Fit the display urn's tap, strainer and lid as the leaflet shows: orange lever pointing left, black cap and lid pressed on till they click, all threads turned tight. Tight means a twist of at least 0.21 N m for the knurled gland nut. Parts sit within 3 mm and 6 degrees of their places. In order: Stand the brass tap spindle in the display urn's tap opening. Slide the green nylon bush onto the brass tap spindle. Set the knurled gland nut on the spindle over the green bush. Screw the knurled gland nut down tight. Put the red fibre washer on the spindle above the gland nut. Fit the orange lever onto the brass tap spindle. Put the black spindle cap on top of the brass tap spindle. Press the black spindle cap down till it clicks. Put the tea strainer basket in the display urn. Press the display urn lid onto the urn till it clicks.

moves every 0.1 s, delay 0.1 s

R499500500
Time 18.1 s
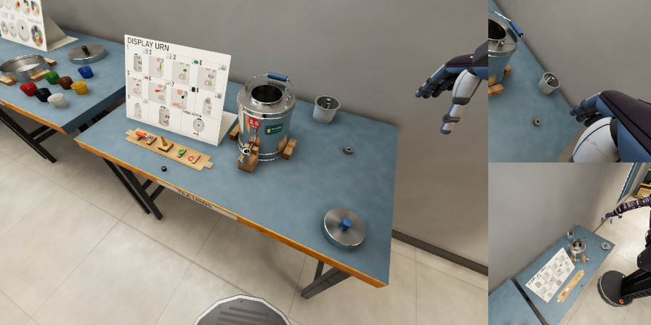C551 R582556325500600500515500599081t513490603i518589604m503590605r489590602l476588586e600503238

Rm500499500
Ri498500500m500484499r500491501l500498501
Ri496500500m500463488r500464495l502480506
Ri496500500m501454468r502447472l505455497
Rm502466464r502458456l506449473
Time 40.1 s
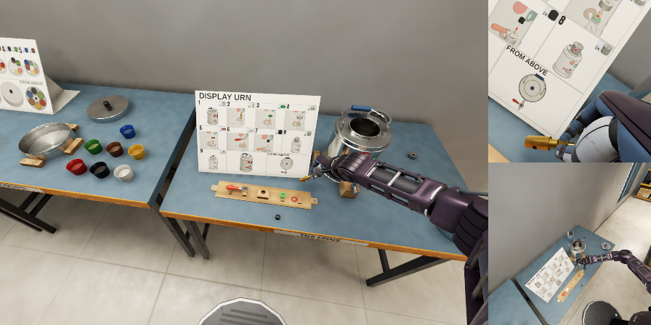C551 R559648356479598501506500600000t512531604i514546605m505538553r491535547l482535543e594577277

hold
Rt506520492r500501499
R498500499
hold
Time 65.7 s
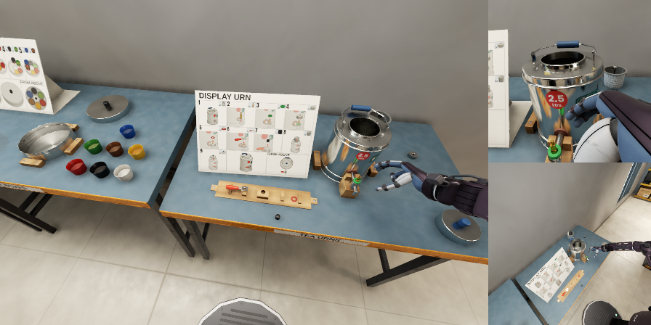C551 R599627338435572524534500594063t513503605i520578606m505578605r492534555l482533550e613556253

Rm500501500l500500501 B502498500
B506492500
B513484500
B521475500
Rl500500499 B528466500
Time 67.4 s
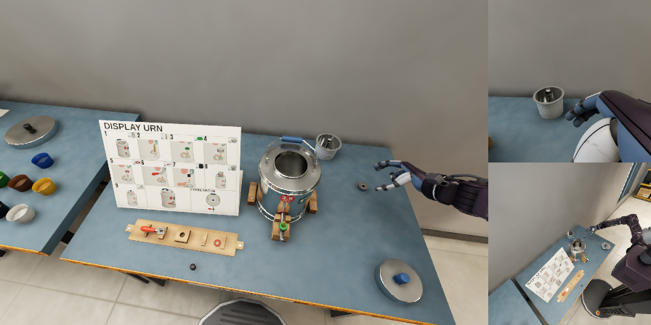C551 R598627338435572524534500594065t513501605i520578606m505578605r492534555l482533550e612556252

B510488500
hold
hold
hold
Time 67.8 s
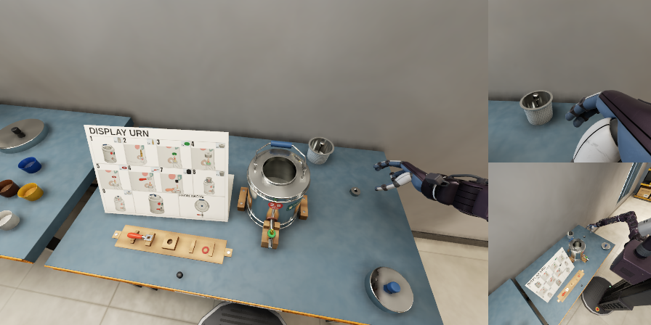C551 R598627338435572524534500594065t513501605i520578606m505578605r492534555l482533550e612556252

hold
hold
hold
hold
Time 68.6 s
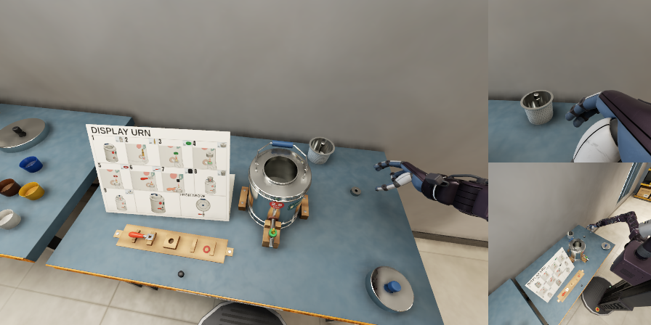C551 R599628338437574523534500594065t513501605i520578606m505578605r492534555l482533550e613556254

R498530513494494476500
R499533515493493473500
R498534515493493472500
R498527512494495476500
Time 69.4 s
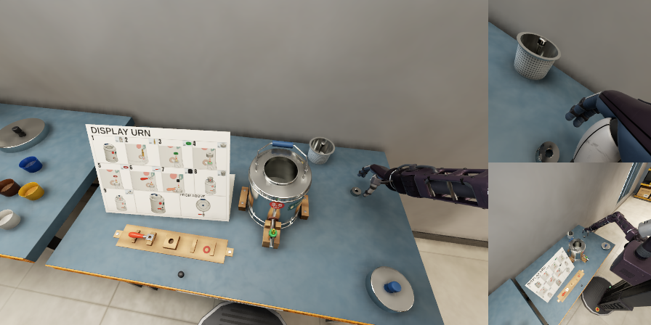C551 R600650347487599504519499598065t513501605i520578606m505579605r492534555l482533550e599557278

R498511504497498490500
R498505501
R499501499
hold
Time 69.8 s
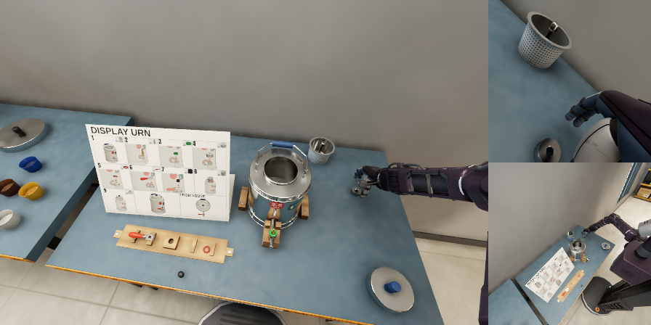C551 R600655349500600500516500599065t513501605i520578606m505579605r492534555l482533550e595560282

hold
R499508500t500503500i500497500m500496500
R498517500t500504500i500496500m500495500
R498521500t500504500i500496500m500495500
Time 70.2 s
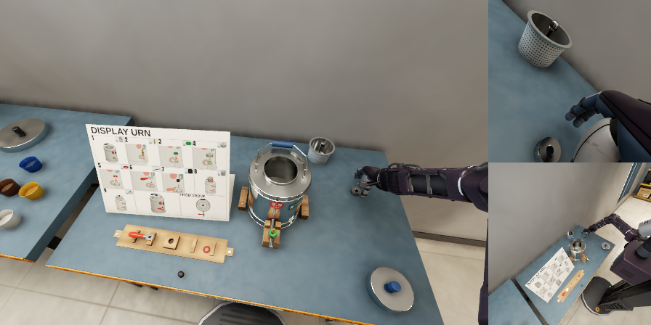C551 R601656349500600500516500599063t513501605i520577606m505578605r492534555l482533550e595562282

R499517500t500504500i500496500m500495500
R499510499t500504500i500496500m500495500
Rt500504500i500496500m500495500
Rt500504500i500496500m500495500
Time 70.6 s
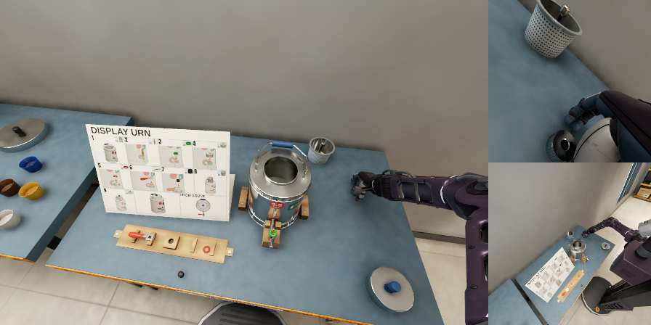C551 R600663349500600500516500599052t513506605i520572605m505571605r492534555l482533550e592569283

R499499500t500504500i500495500m500495500
Rt500504500i500495500m500495500
Rt500504500i500495500m500495500
Rt500504500i500495500m500495500
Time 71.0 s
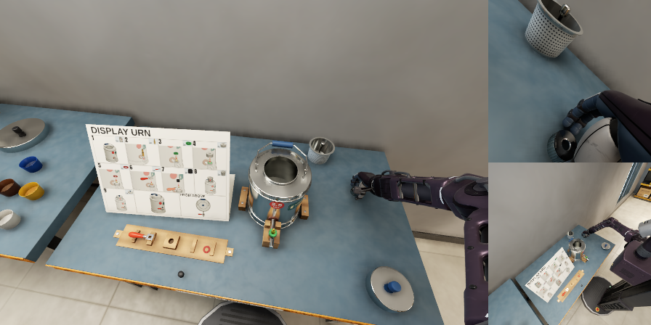C551 R600664349500600500516500599042t513511605i520566606m505565605r492534555l482533550e592569283

Rt500504500i500495500m500495500
Rt500504500i500494500m500495500
Rt500505500i500494500m500495500
R499499499t500505500i500494500m500495500
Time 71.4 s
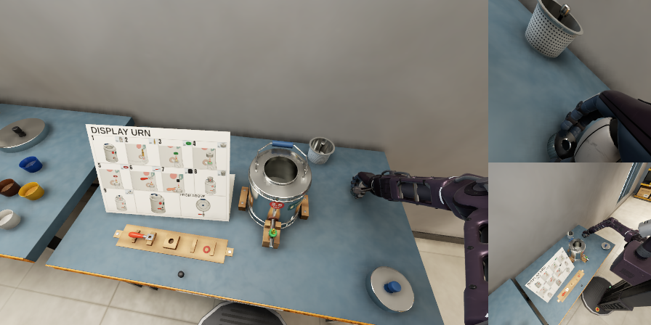C551 R600664349500600500516500599031t513516605i520560606m505558605r492534555l482533550e592569283

Rt500500499i500494500m500500499
Rt500505499i500498499m500498499
Rt500512497i499497498m500496498r500500498l500500499
R499498499t501514498i499496499m500495499l501500498
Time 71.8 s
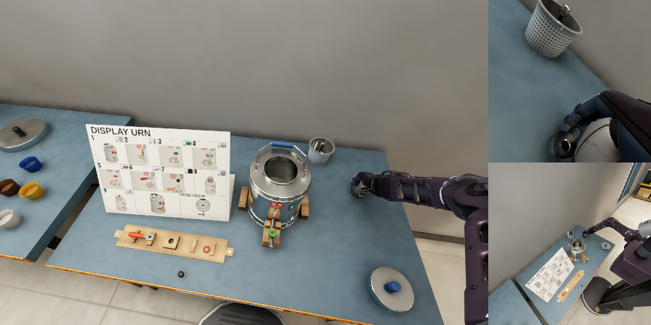C551 R600664349500600500516500599028t513516604i520555606m505557605r492534555l482533550e592569283

R499494499t501512498i499495499r500500497
R499489499m500494498l501501498
R495486496500498499500i499494498r500500498l501500498
R490486491500497500500r500500498l500500498
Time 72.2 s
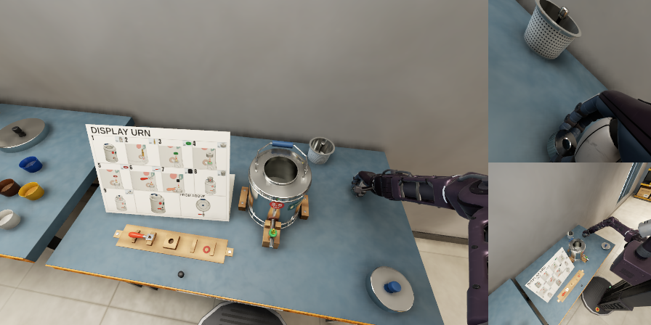C551 R600662349500600500516500599026t513518604i520557606m505557605r492534552l483533548e593567282

R482484483500496500500m500493498r500500498l500500498e520487481
R475481476500494500500t501512498r500500498l500500498e525488473
R469479471500492500500t501513497i499493498r500500498e525489469
R465477469500491500500t501515496m500493497r499501498l500501498e523494467
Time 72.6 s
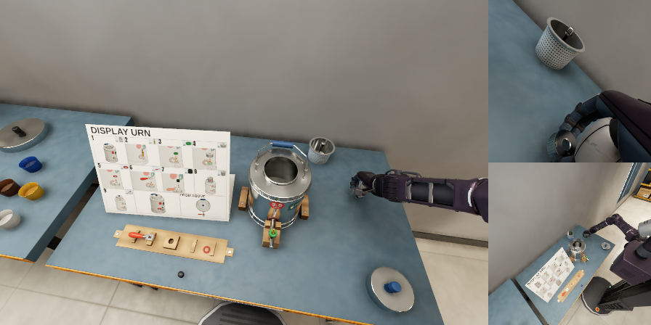C551 R594655343500600500510500599026t513518604i520556605m505556605r492534550l482533545e600562275

R464477469500491500500t501516496i499493498m500492497e520497468
R467479470499491501500e516499471
R475484477499493501500r500501499l500501499e510498481
R482489484500495500500e506498488
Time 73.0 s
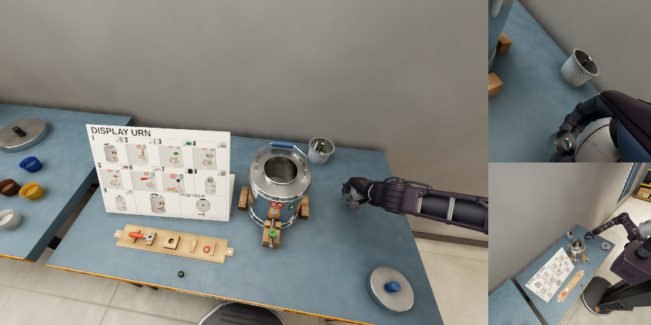C551 R581646331501600500498500600025t513518604i520556605m506556605r491534548l482534543e608560263

R490495492500498500500e502499496
R495498497
R498500499
hold
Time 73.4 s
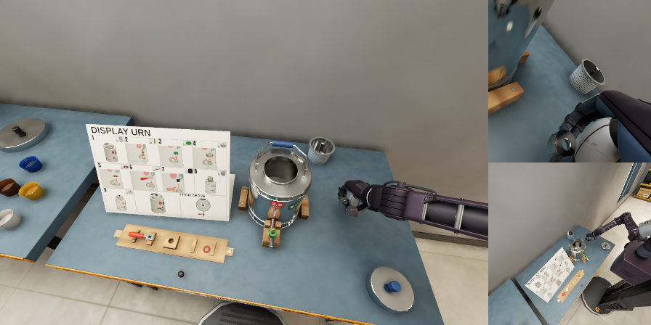C551 R576643327501600500494500600025t513518604i520556605m506556605r492535547l482535543e610559260

hold
B497503500
B490510500
B479520500
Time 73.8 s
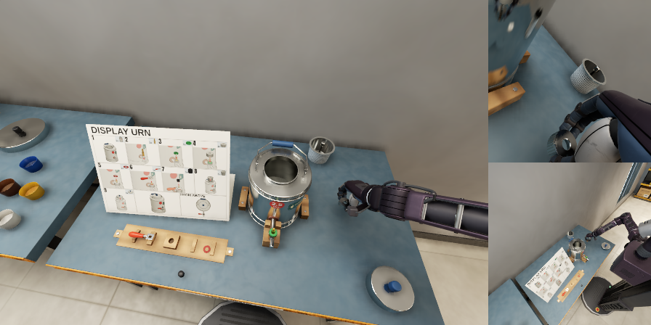C551 R576644326500600500494500600025t513518604i520556605m506556605r492535547l482535543e610559260

B469529500
B461536500
B457540500
B455542501
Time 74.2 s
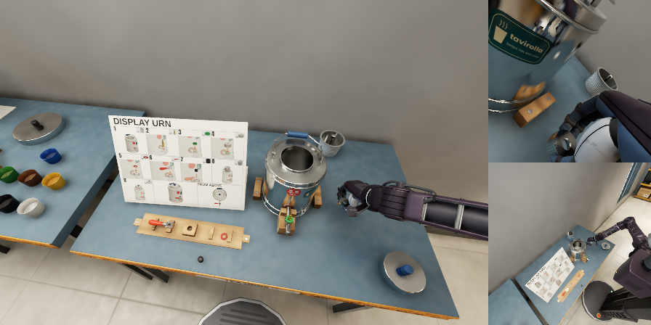C551 R575643326500600500494500600025t513518604i520556605m506556605r492535547l482535543e612559262

B458539501
B463534500
B472526500
B482517500
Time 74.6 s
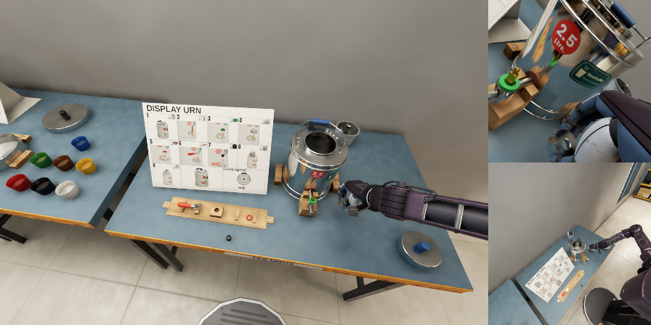C551 R577643327500600500494500600025t513518604i520556605m506556605r492535547l482535543e613559262

hold
hold
hold
hold
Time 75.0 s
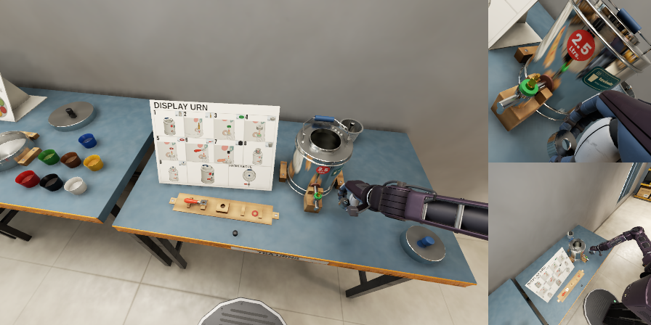C551 R576644327500600500494500600025t513518604i520556605m506556605r492535547l482535543e610559260

hold
R496497498
R494491496500498500500
R490483494500497500500
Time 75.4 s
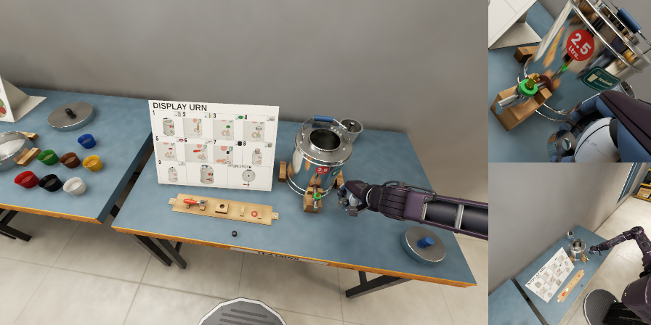C551 R576643327500600500494500600025t513518604i520556605m506556605r492535547l482535543e610559260

R482473492500494500500
R476467491500492500500e504489492
R469465497500491500500
R466471506500490500500
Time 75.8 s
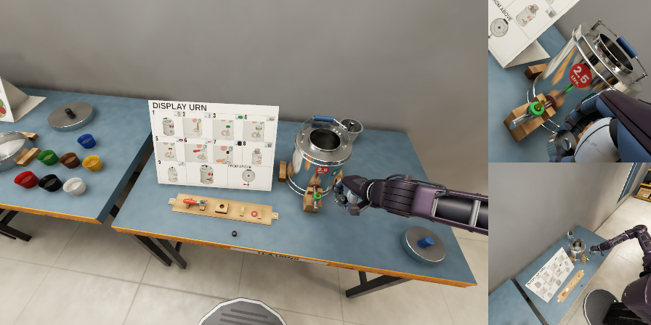C551 R568632324500600500485500599025t513518604i520556605m506556605r492535547l482535543e611555258

R468486518500490500500
R474502526500492500500
R483512522500496500500
R491514512500498500500t501515497r500501499
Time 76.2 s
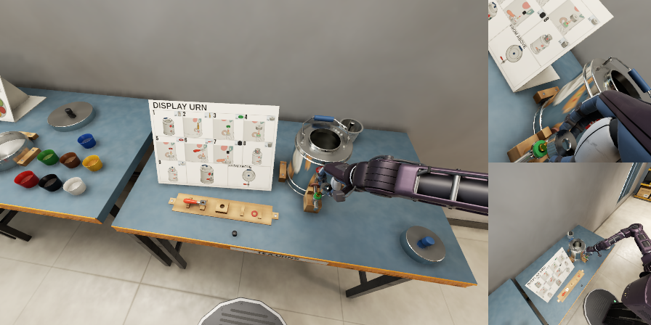C551 R557628331500600500473500596025t513518604i520556605m506556605r492535547l482535543e608552266

R497510503m499491496
hold
hold
hold
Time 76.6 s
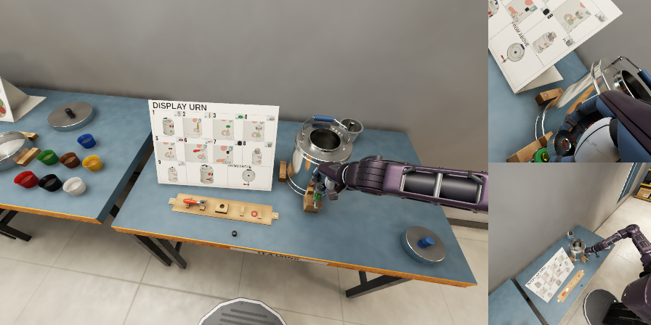C551 R556631333500600500472500596025t513518605i520556605m505555605r492536547l482535542e605555270

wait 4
R500501500
R501503500
R501503500
hold
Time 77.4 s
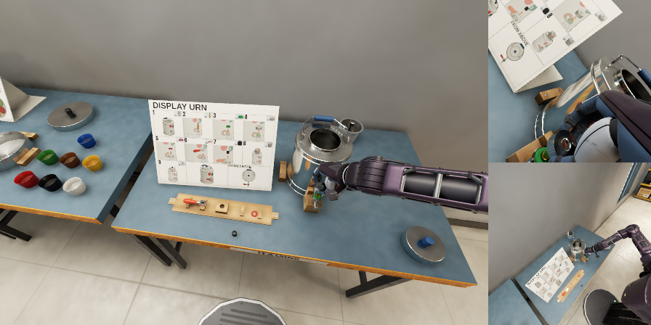C551 R556632333500600500472500596025t513518605i520556605m505555605r492536547l482535542e605555270

hold
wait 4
R499505499
R499511499t500516496i499494499m500493497
R498514499
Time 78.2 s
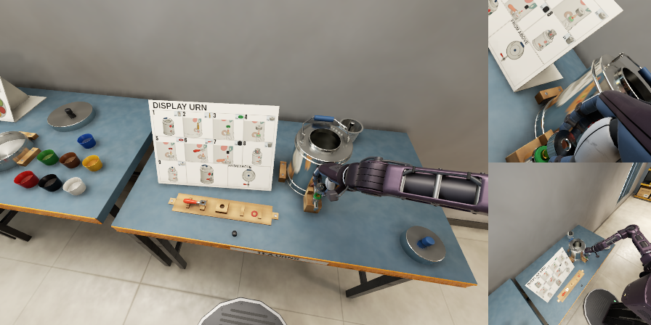C551 R557633333500600500472500596025t513518605i520556605m505555605r492536547l482535542e605556270

R499513500
R499512500
R499511500
R499510500
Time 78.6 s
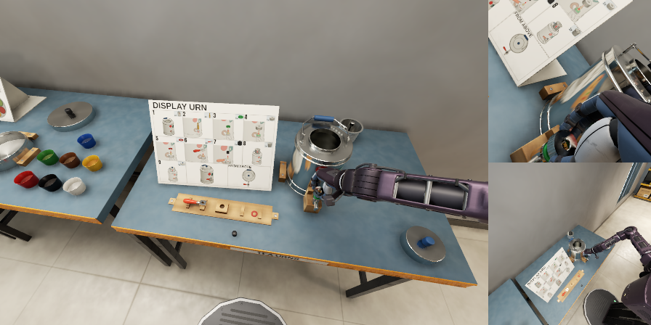C551 R556639333500600500472500596025t513518604i520556605m505556605r492536547l482535542e604559271

R499510500
R500509500
hold
hold
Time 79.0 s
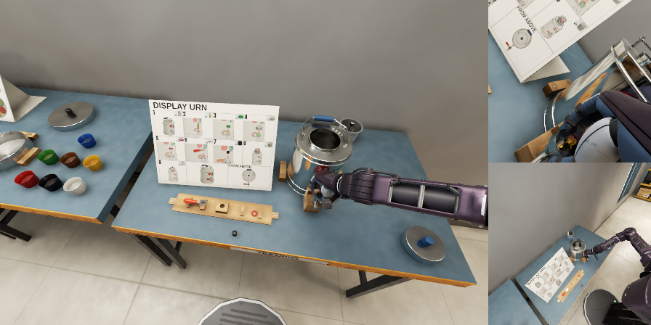C551 R556642333500600500472500596025t513517604i520555605m505555604r492536547l482535542e604562272

hold
R499499500502510499500e500506498
R499499500504521498500
R500498500506530497500
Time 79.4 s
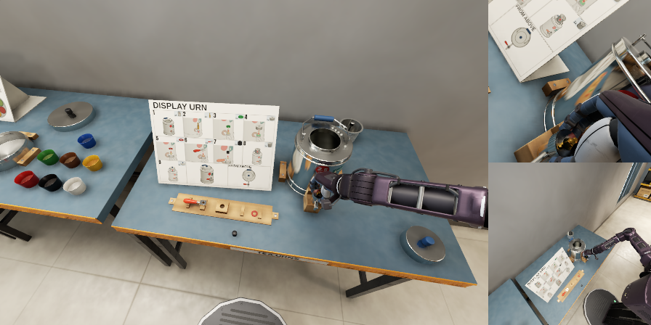C551 R557642333501600501476499597025t513517604i520555605m505555604r492536547l482535542e604563271

R500498500506534496500e490519507
R500499501504536497500
R499499501502536498500
R499499500500533499500e482510518
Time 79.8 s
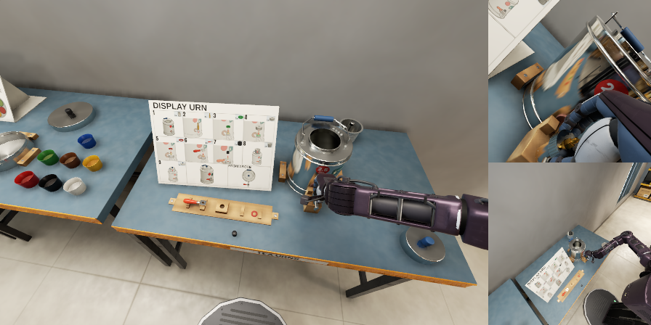C551 R557643333506600506521493598025t512517604i520555605m505555604r492536547l482535542e600571273

R497499500500528500500e478487530
R497499500500526500500e470462543
R499499500500530499500e459452548
R501498500499534499500e455459541
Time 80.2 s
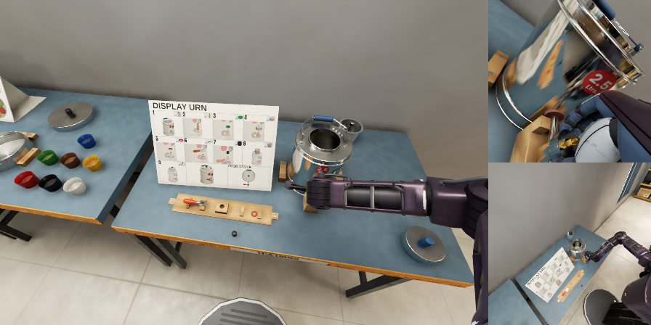C551 R556643333508600503559492580025t510518604i520555605m505556605r492536547l482535542e591567285

R502498500499533499500e459472530
R501498499500526499500e471485518
R501498499500516499500t504516496
hold
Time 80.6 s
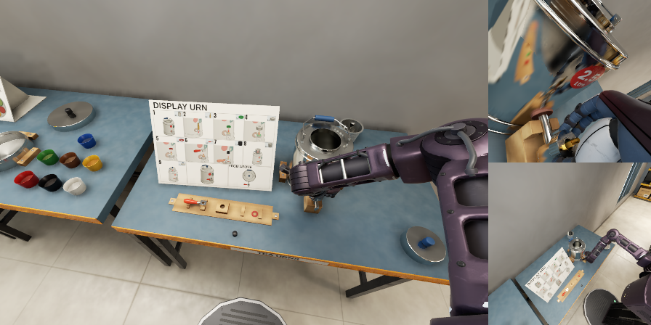C551 R558642333510600499587492549025t511518604i520555605m505556605r492536547l482535542e576555297

hold
Rt503515497m500492498
R498498500500498500500t501507499i500497499m500496499e498497501
R497498500501494499500t499500500i500501500m500501500e499493501
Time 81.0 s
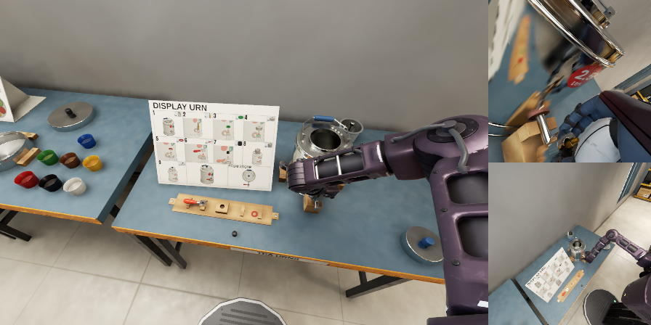C551 R558643333510600499590492544025t512518604i520556606m505556605r492536547l482535542e575555298

R497498499501481499500t500498500i500502500m500503500
R498498499501467499500t500496500i500504500m500504500
R499499498501453499500t500496500i500504500m500503500
R499501497502445498500
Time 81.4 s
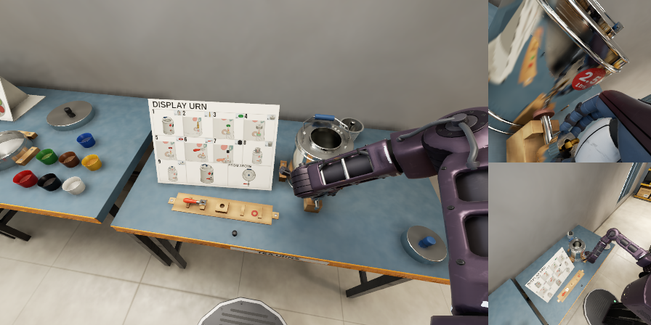C551 R557641333511599502576490564031t512515604i520558606m505559605r492536547l482535542e577551297

R498500496503441499500t500501500i500504500m500502500r500499502l500499502
R499500497503440500500m500502500r500499503
R500499498501440500500t501502500r500498506l500498505
R501500499499441499500r500500504l500500503
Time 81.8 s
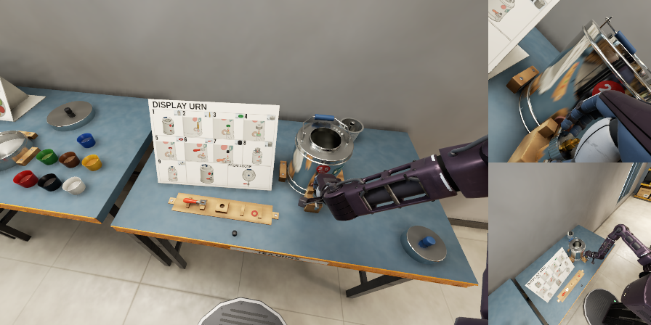C551 R556641333506599513507487599036t512514604i520563606m505562605r492535548l482534544e591548287

R501500500497440499500r500500503l500500503
R500500500497441498500r500500502e513514485
R501499500498440498500e500514500
R499497501500441500500r500500501l500500501
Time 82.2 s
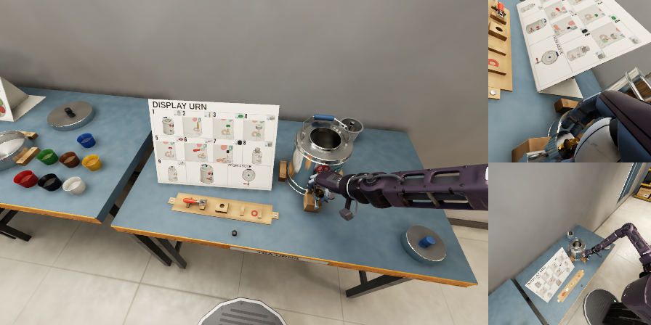C551 R556642333498599510431491572036t513514604i520564606m505563605r492534553l482534548e600551277

R499499501500447500500r500500501e488525511
R500500499499456500500l501500501
R501501498498475500500l501499501
R499499499499491500500
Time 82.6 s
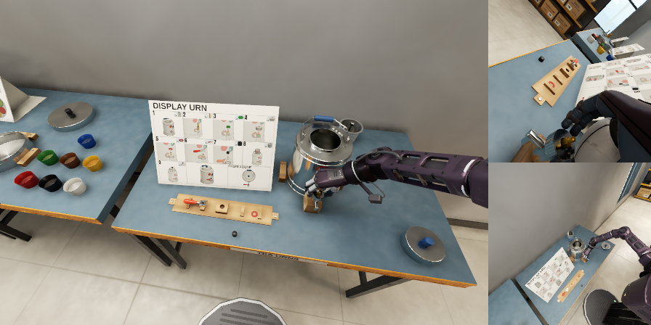C551 R557642333492599506401491506036t513514605i520564606m505563605r492534554l482534549e596560281

Rr500500501
hold
R499499499500500500500
hold
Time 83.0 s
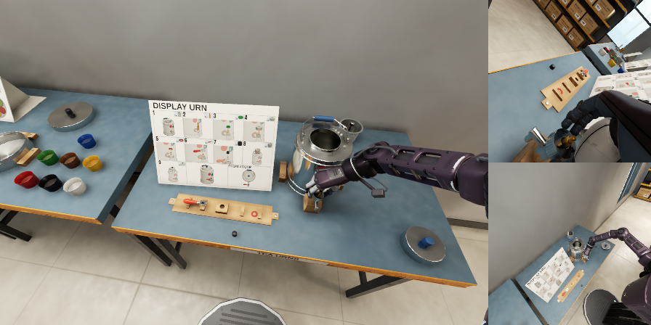C551 R557642333491599505400491498036t513515604i520564606m505563605r492534555l482533550e594560283

Rm501501500
Rt500505500i500494500m501495500
R499500498500502499500m500495500
R499500498500503499500t500502500i500494500m500495500
R498500498501503500500t500499500i500494500m500495500
